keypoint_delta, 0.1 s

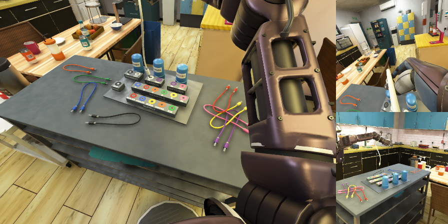R -108 105 610, -76 59 28, 35 0 94, 2, tips 13 29 105, 13 49 106, 6 38 53, -9 36 47, -18 35 42. Base. Head -20 50. Camera 510, 0 77 64, 100 0 0

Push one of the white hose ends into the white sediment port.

R501500500501501505498501496t503514495i502487495m500500499r500499501l501499501 B500500500
